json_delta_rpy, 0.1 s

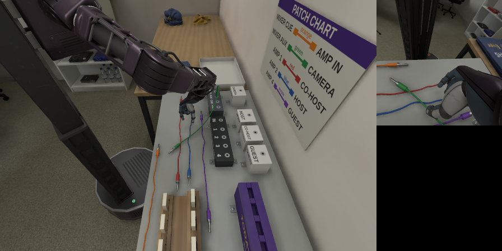R 285 -366 98, -23 -32 -92, -16 94 -29, 28, tips 13 11 104, 13 67 105, 5 36 62, -8 34 55, -18 32 50. Base. Camera -52 -793 630, 43 54 -72, 75 -66 -4

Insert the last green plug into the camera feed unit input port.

{"arm": {"position": {"x": -13.5, "y": -6.1, "z": -7.5}, "rotation": {"roll": 3.7, "pitch": 1.1, "yaw": -0.7}}}
